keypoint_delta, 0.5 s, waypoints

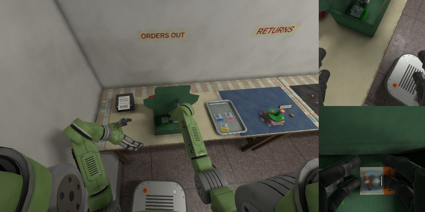R 110 735 446, -5 89 46, 99 0 10, 29, tips 18 -23 146, 18 21 145, -18 25 146, -18 -26 146. L -135 590 255, 51 80 32, 48 4 -88, 126, tips 18 74 147, 18 -74 147, -18 -74 147, -18 74 147. Base. Camera 1562, 0 81 59, 100 0 0

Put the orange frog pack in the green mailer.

R502501500486499498513499501t500494500i500508501m500505501r500496500 L500500500 B500500500
